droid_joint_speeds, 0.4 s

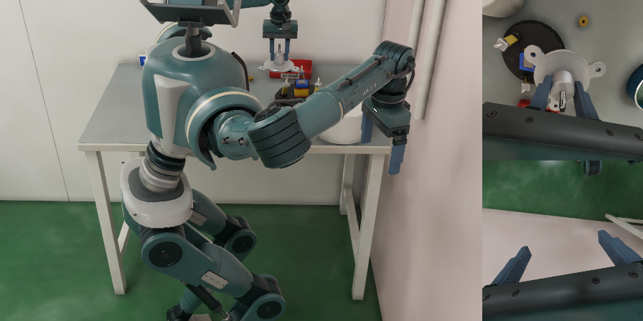R joints 3 118 17 113 124 -96 28, 331 -374 316, 0 0 -100, 0 100 0, 110. L joints 97 79 -87 107 95 -100 98, 396 406 186, -1 0 -100, -94 35 1, 35. Torso joints 296. Base. Camera -213 -1224 977, 23 79 -57, 96 -29 -2

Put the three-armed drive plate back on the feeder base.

[0.01, 0.01, 0.01, 0.00, 0.01, -0.01, 0.00, 0.00, -0.03, -0.55, -0.14, -0.65, -0.06, 0.15, -0.12, 0.77, -0.004, 0.000, 0.000, 0.000]
